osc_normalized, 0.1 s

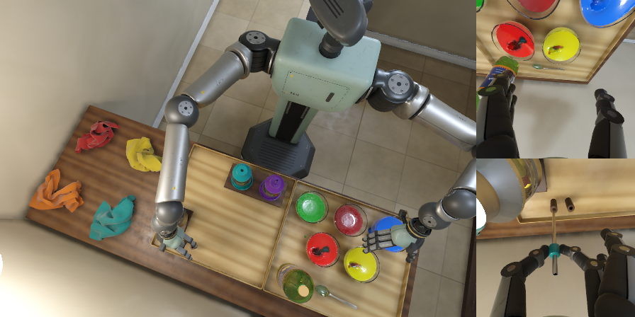R 784 -300 222, 34 1 -94, 1 100 1, 12, tips 0 -17 144, 23 77 145, 0 12 146, -23 78 145. L 552 421 283, 50 1 -87, -1 100 0, 126, tips 0 75 145, 23 -74 147, 0 -74 146, -23 -74 147. Base. Camera 652 -81 1232, -25 -10 -96, -33 94 -1

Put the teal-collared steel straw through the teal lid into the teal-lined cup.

[-0.047, 0.023, 0.085, 0.001, -0.002, 0.043, 1.00, 0.000, 0.000, 0.000, 0.000, 0.000, 0.000, 0.000, 0.000, 0.000, 0.000, 0.000, 0.000, -0.001, 0.003, -0.001, 0.000, 0.000, 0.000, -0.99, 0.000, 0.000, 0.000, 0.000, 0.000, 0.000, 0.000, 0.000, 0.000, 0.000, 0.000, 0.000, 0.000, 0.000, 0.000]
